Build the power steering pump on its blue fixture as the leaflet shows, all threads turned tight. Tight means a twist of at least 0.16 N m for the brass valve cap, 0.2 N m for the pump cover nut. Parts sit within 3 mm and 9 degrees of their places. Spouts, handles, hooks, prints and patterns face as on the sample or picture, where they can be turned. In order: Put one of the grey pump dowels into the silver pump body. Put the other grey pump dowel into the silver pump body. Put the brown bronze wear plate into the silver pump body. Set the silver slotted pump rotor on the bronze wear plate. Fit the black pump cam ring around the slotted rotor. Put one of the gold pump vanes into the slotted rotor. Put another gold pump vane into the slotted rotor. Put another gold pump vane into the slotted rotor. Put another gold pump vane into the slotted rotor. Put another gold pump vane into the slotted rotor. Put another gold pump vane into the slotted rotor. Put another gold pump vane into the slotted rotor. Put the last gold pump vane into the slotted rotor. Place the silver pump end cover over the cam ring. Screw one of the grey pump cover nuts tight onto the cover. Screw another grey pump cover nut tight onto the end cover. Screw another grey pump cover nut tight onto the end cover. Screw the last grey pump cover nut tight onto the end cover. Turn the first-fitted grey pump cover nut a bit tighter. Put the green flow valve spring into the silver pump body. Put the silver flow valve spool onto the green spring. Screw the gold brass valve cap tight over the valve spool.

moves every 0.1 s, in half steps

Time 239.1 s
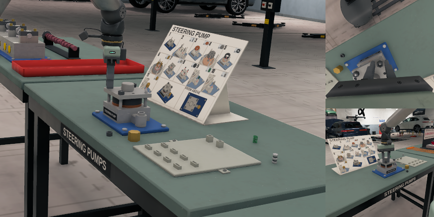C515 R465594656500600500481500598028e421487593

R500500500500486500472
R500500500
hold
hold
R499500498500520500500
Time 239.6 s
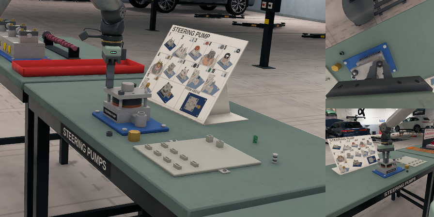C515 R465594656500600500479500598016e421487593

R499500498500564500500
R499500498500600500500
R499500498500612500500
R499500498500612500500
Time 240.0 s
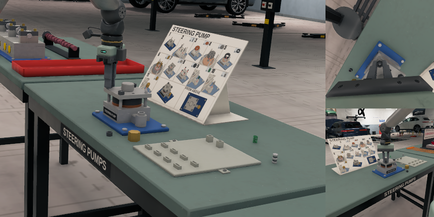C515 R465594656500600500542500591016e418486596

R499500498500614500500
R499500498500614500500
R499500498500614500500
R499500498500602500500
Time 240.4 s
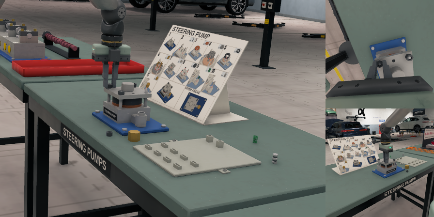C515 R465594656500600500593500537016e414485601

R499500498500574500500
R499500498500548500500
R499500498500540500500
R499500498500538500500
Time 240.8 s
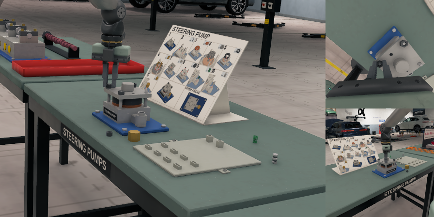C515 R465594656500600500599500486016e412484603

R499500498500538500500
R499500498500550500500
R499500498500580500500
R499500498500604500500
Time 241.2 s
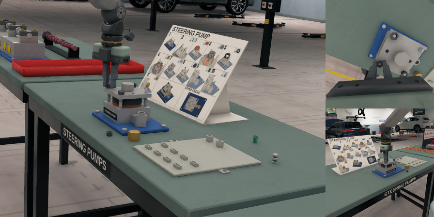C515 R465594656500600500587500451016e410484604

R499500498500612500500
R499500498500614500500
R499500498500614500500
R499500498500614500500
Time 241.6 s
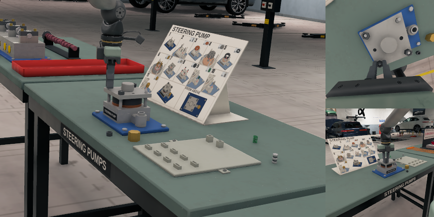C515 R465594656500600500509500400016e407484608

R499500498500614500500
R499500498500614500500
R499500498500614500500
R499500498500614500500
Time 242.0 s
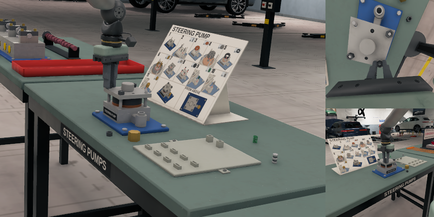C515 R465594656500600500438500422016e404484612

R499500498500614500500
R499500498500614500500
R499500498500614500500
R499500498500596500500
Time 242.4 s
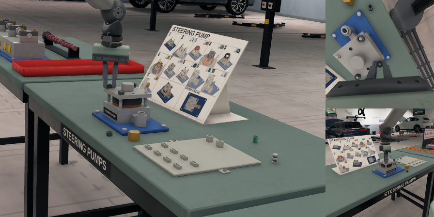C515 R465594656500600500400500508016e400485617

R499500498500552500500
hold
hold
R499500498500500500512
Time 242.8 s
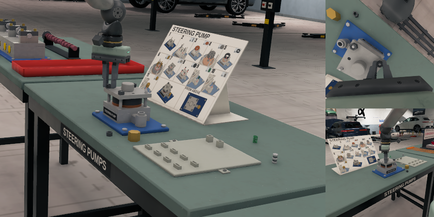C515 R465594656500600500405500531016e399486618

hold
R500500500
hold
R501500502500496500500
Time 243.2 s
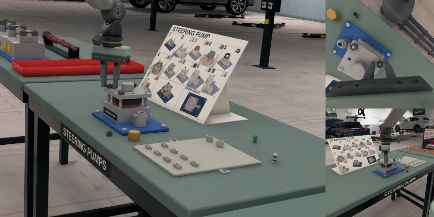C515 R465594655500600500405500531028e399486618

R500500500500460500500
R500500500500416500500
R500500500500394500500
R500500500500388500500
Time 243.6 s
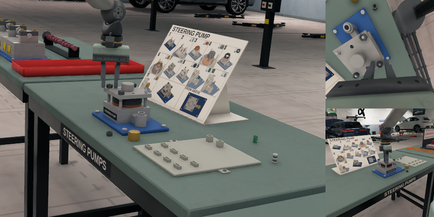C515 R465594656500600500403500478028e402485615

R500500500500386500500
R500500500500386500500
R500500500500388500500
R500498500500388500500
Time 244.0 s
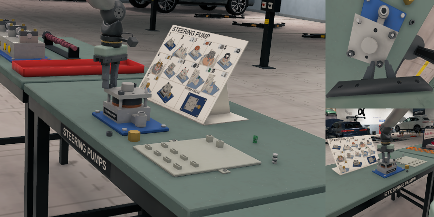C515 R465594656500600500455500411028e405484611

R500498500500388500500
R500500500500388500500
R500500500498388501500
R500500500498388501500
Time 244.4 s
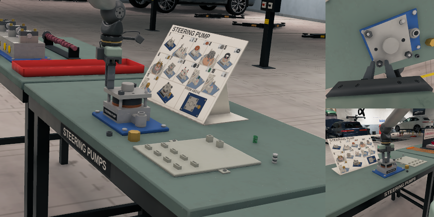C515 R465594656500600500539500408028e408484607

R500500500500386500500
R500500500500386500500
R500500500500388500500
R500500500500388500500
